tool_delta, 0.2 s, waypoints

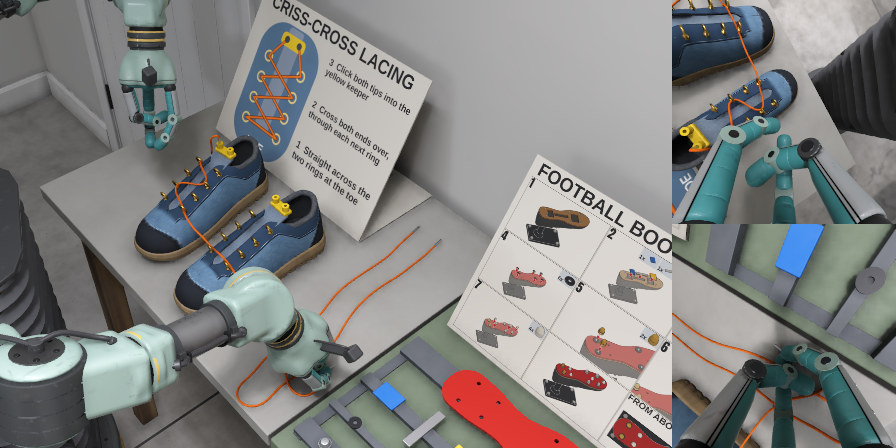R -17 986 713, 33 91 25, -73 42 -54, 8, tips 0 24 113, 5 2 145, -6 2 145. L -304 841 1062, -2 88 -48, -72 -34 -60, 21, tips 0 -28 101, 12 -7 146, -12 -7 146. Base. Camera 1000, 0 70 72, 100 0 0

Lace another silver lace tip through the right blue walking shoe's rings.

R500500501500500500492t500500499i495499496m508498495 L500500500500500500500t500500500i501500500m500500500 B500500500
